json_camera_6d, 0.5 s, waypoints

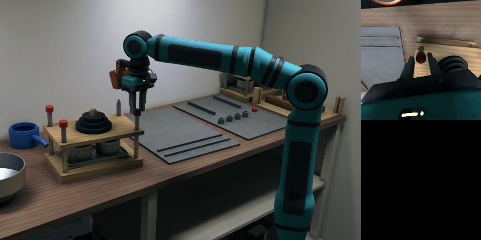R -148 -38 1545, -5 93 36, -64 24 -73, 33. Base. Camera 749, 6 -93 -36
{"arm": {"position": [-0.148, -0.038, 1.545], "rotation": [0.769, 0.269, -0.580, -0.637, 0.245, -0.731], "gripper": 0.033}, "base": [0.000, 0.000, 0.000]}

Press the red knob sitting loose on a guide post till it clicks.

{"arm": {"position": [-0.147, -0.053, 1.539], "rotation": [0.769, 0.275, -0.577, -0.636, 0.247, -0.731], "gripper": 0.034}, "base": [0.000, 0.000, 0.000]}
